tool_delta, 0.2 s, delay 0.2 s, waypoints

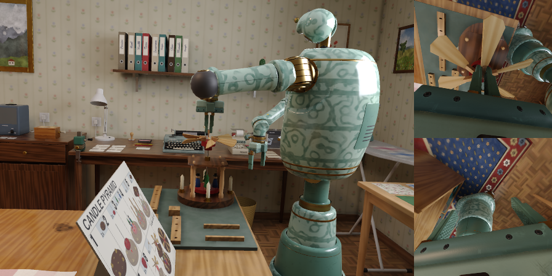R 277 397 1726, -1 100 0, 62 1 78, 110. L 16 184 1394, 0 100 -1, 100 0 6, 7. Base. Camera 483, 1 15 99, 100 -5 0

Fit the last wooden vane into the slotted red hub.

R500500500500500500500 L500500502500504500493
